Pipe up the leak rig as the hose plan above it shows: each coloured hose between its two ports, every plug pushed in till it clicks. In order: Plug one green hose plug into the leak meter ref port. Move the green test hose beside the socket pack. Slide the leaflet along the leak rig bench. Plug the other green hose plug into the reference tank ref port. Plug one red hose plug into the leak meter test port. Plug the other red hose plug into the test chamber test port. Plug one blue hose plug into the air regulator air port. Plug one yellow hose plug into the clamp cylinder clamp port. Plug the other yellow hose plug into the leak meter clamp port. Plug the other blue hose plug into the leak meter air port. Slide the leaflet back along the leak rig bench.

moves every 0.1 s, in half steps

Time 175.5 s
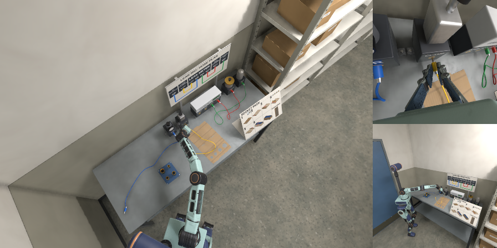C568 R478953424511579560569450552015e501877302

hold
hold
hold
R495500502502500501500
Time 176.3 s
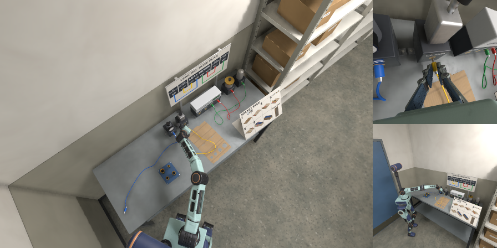C568 R477952424510578562569450552015e503875302

R503500499
hold
hold
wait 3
R501500498
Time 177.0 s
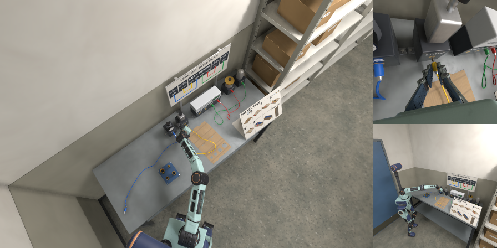C568 R478952423510578562569450552015e503875302

hold
hold
hold
R503502493
R504504484
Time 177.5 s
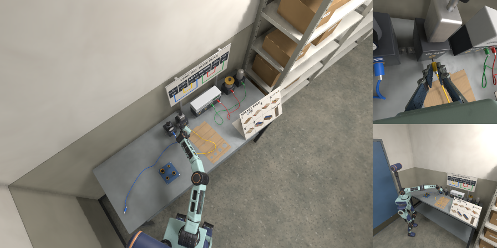C568 R478953423510578562569450552015e504874301

R504504484
R502504488
hold
hold
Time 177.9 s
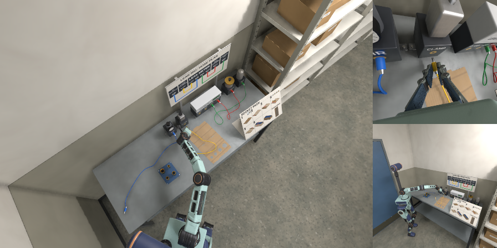C568 R478953420510578562569450552015e506873300

hold
hold
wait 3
R501498503
R500498506500504500500
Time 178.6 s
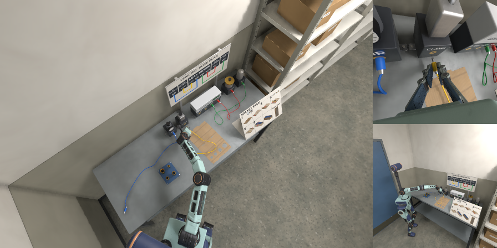C568 R479953420510578562569450552015e506873301

R498496510
R496496509498504499500
R496496509
R495500509
